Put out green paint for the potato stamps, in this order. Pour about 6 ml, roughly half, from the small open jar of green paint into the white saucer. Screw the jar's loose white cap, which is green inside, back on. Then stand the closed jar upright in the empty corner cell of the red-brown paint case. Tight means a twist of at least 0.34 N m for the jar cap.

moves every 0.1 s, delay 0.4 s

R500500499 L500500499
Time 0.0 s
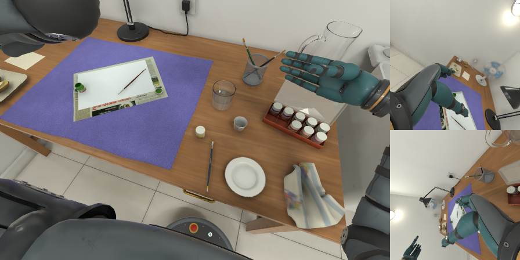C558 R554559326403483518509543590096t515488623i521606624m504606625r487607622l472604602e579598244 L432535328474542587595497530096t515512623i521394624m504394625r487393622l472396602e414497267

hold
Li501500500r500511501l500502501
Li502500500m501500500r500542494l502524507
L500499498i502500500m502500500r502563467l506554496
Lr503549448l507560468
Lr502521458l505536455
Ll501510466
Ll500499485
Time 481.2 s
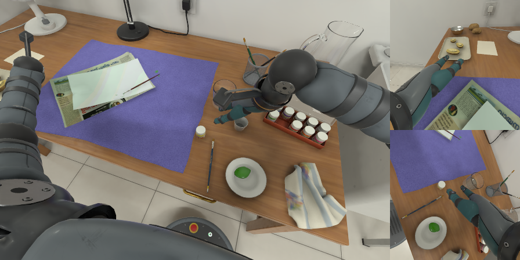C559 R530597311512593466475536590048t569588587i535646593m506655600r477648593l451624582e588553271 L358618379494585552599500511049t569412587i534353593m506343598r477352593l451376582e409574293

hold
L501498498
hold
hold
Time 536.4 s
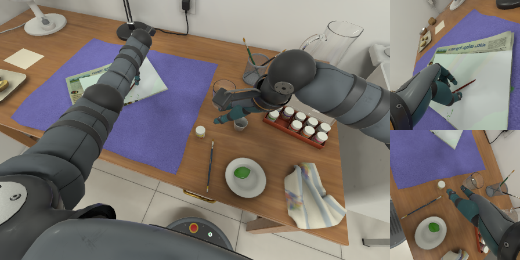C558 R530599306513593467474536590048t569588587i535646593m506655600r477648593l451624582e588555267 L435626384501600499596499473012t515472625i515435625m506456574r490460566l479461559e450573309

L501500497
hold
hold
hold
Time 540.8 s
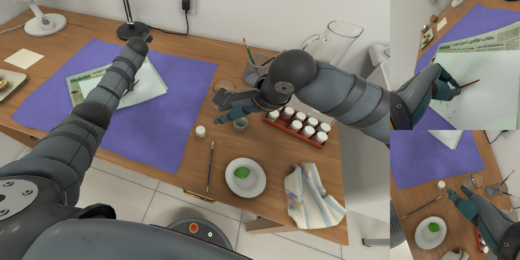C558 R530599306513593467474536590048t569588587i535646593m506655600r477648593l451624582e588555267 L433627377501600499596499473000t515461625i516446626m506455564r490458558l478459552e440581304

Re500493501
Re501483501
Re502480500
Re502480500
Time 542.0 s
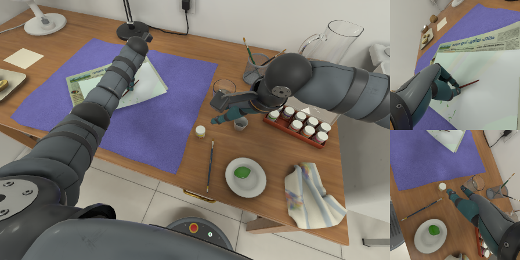C558 R527601307512595471470532590048t569588587i535646593m506655600r477648593l451624582e589545267 L433627377501600499596499473000t515461625i516446626m506455564r490458558l478459552e440581304

R471520505513490507500
R472520511511491506500
R474521518508494504500
R476521529505497502500e474514512
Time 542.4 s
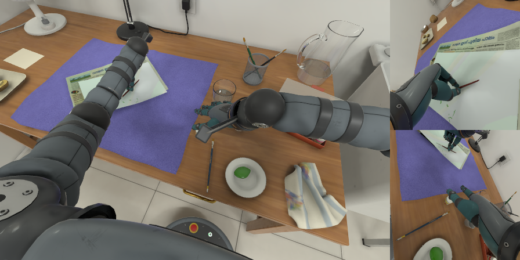C558 R514610310506599491455511589048t569588587i535646593m506655600r477648593l451624582e586553270 L433627377501600499596499473000t515461625i516446626m506455564r490458558l478459552e440581304

R478521537e468509515
R479521540e464508515
R479521539e461509513
R480519538e459509510
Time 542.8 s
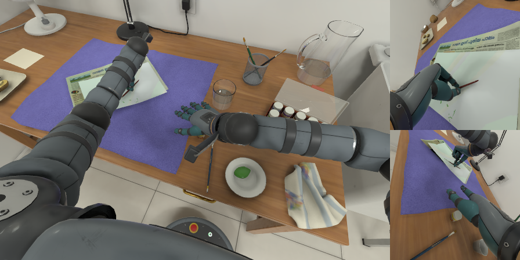C558 R501619316498600507444493582048t569588587i535646593m506655600r477648593l451624582e580564272 L433627377501600499596499473000t515461625i516446626m506455564r490458558l478459552e440581304

R482517535e458510507
R484513529
R487510524
R490507518
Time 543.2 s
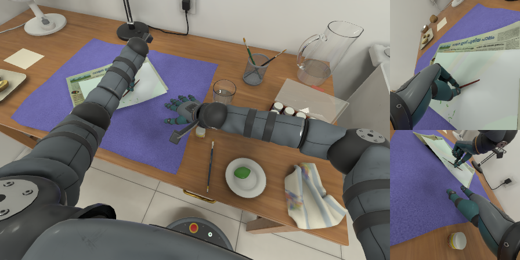C558 R491629333498600508442492581048t569588587i535646593m506655600r477648593l451624582e564568278 L434628377501600499596499473000t515461625i516446626m506455564r490458558l478459552e441581304

R492504513
R495504509
R497504505
R499503501m500501498
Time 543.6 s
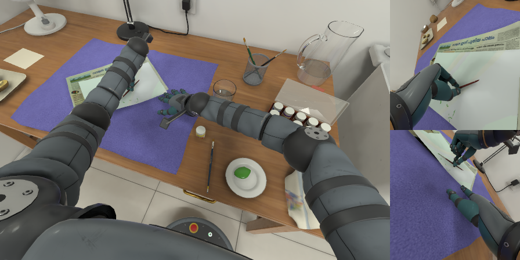C559 R484634352498600508444492582048t569588587i535646593m506655600r477648593l451624582e547569284 L434625382501600499596499471000t515461625i516446626m506455564r490458558l478459552e440579309

R501503498
Rm500501499
hold
R502501497m500500499
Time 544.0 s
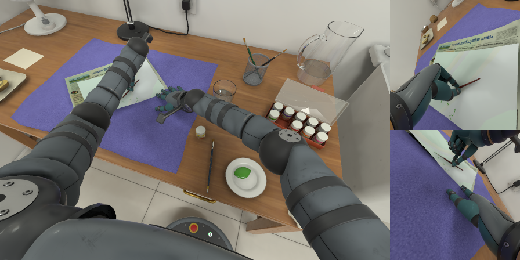C559 R481636357498600509444491582048t569588587i535646593m506657598r477648593l451624582e537570284 L434625382501600499596499471000t515461625i516446626m506455564r490458558l478459552e440579309

Rm500499500
Rm500499500
Rm500499500
Rm500499500
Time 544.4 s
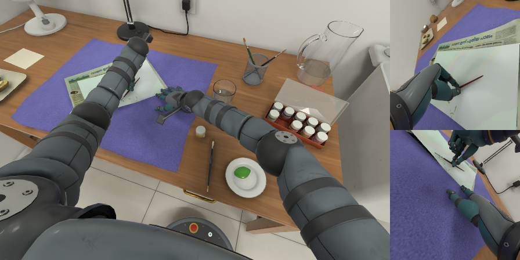C558 R480639352497600510443490581049t569588586i535646593m506658596r477648593l451624582e537572280 L434627377501600499596499473000t515461625i516446626m506455564r490458558l478459552e441581304

Rm500500498
Rm500500497 L500499498500502500500
Rm500501496 L498499498500505500500
Rm500501497 L494499498501509500500
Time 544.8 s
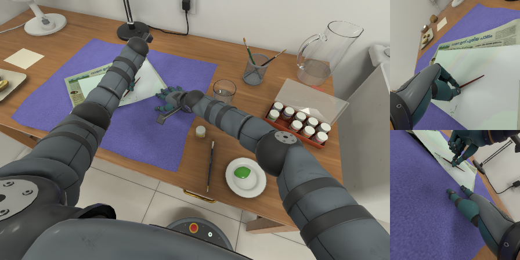C558 R480639352497599510443490581049t569588586i535646593m506657597r477648593l451624582e537573280 L434627377501600499596499473000t515461625i516446626m506455564r490458558l478459552e441581304

Rm500500499 L490499498501514500500
Rm500498504 L489498497500516500500
Rt500499501m500498505 L489498496500515500500
Ri499500500 L490498494500512500500
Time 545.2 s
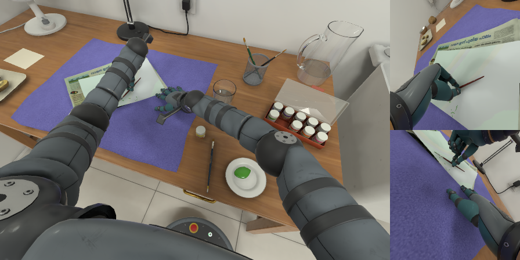C558 R480639352497600509443491582049t569588586i535646593m506658595r477648593l451624582e537573279 L433627377501600499595499469000t515461625i516446626m506455564r490458558l478459552e439581303

L491498491500507500500
L493498489
Ri500501499 L493498488
L493498488
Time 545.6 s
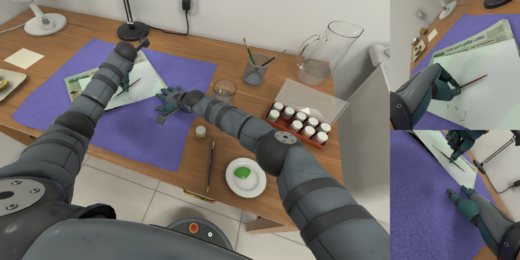C559 R480637357497600509444491582049t569588586i535646593m506658595r477648593l451624582e536570284 L429625382500600499585499448000t515461625i516446626m506455564r490458558l478459552e430581304

Rm500498503 L493498488
Rt501499501 L493498488
L494498489
Rm500497503 L495497491
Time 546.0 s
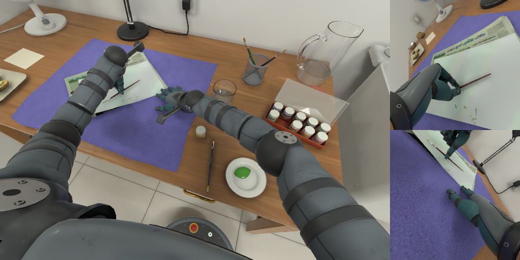C559 R480637357497600509444491582049t568588586i534646594m505658596r477648593l451624582e536570284 L425624378500600499582499443000t515461625i516446626m506455564r490458558l478459552e424582299

L497498493
hold
L500499498
Rt500498500m500497504
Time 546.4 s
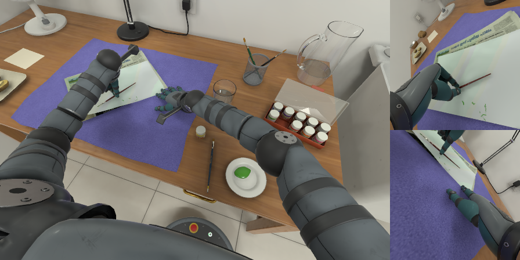C559 R480637358497600510444490582049t569588587i534646593m506658597r477648593l451624582e536570284 L422624373500600499582499443000t515461625i516446626m506455564r490458558l478459552e419583295

hold
hold
Rm500497505
hold
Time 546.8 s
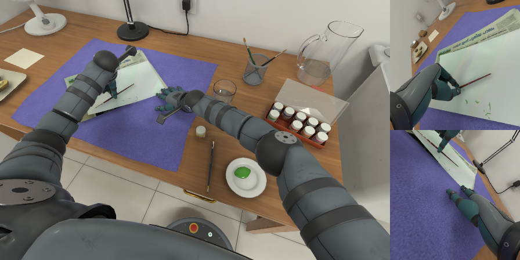C559 R481637358497600509444491582049t569588587i534646593m506657596r477648593l451624582e536570284 L421624372500600499582499443000t515461625i516446626m506455564r490458558l478459552e418583294

Rt500500501 L501500499
L501500500
hold
Rm501496504
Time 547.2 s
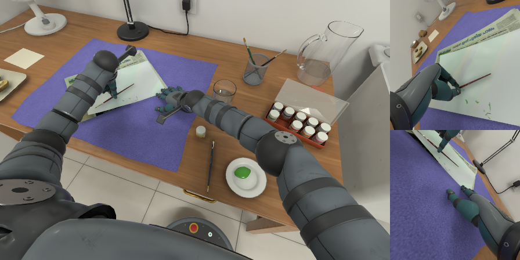C559 R481637357497600509444491582050t569587586i534646593m506658596r477648593l451624582e536570284 L421623372500600499582499443000t515461625i516446626m506455564r490458558l478459552e418583294

hold
Rt500501500
hold
hold
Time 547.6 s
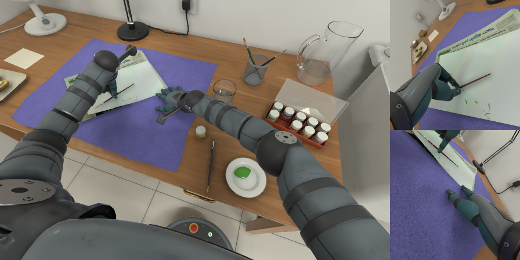C559 R480636358497599510444490582050t569587587i534646593m506657597r477648593l451624582e537570284 L421624372500600499582499443000t515461625i516446626m506455564r490458558l478459552e418583295

Rm500497505 L502496501501498500500
L505493505501497500500
L510493510501496499500
Rm500496505 L514494515501494499500
